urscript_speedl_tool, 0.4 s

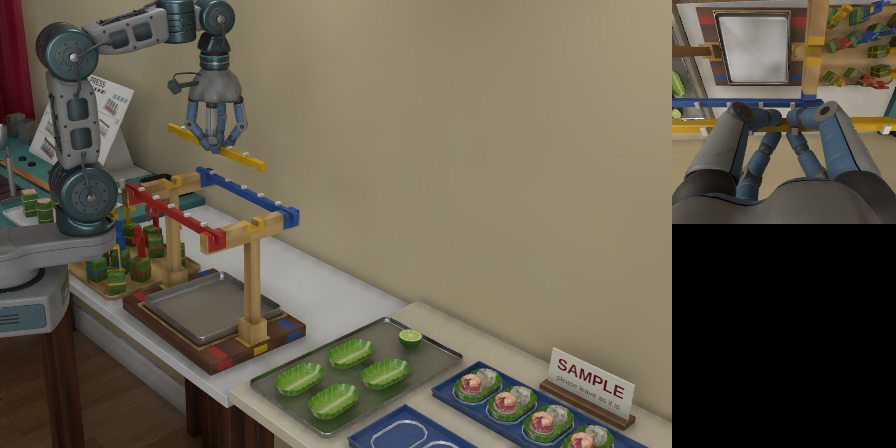R -230 527 1644, 0 100 0, 5 0 100, 16, tips 0 -17 157, 18 0 156, 0 18 157, -18 0 157. Base. Camera 879, 1 39 92, 100 -3 0

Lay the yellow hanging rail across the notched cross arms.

speedl(in_tool([-0.026, -0.264, 0.051, 0.00, 0.00, 0.00]), a=5)
rq_move(253)
set_thumb([0.000, 0.000, 0.000])
set_index([0.002, -0.003, 0.002])
set_middle([-0.003, 0.002, 0.003])
set_ring([0.001, -0.003, 0.002])
set_base([0.000, 0.000, 0.000])
